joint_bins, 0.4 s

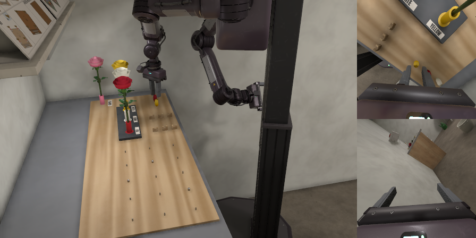R joints 36 14 -141 82 -79 13 -167, -102 -291 883, -82 -55 -18, -21 58 -79, 110. L joints 88 -13 -122 70 -59 8 55, 430 -99 954, 0 0 -100, 86 -51 0, 28. Torso joints 902. Base. Camera 13 1258 1552, 20 -86 -46, -98 -21 -4

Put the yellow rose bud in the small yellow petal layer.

128 128 128 127 128 128 128 255 115 125 125 115 131 122 121 65 128 128 128 128
